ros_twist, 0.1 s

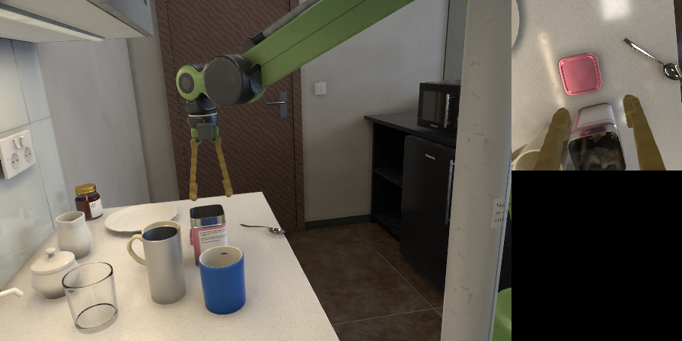R 497 483 132, 0 0 -100, -1 -100 0, 66. Camera -341 500 417, 95 -14 -28, -17 -98 -6

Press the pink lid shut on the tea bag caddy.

twist: {linear: {x: 0.092, y: 0.066, z: -0.156}, angular: {x: 0.00, y: 0.05, z: -0.03}}
gripper: {position: 0.096}
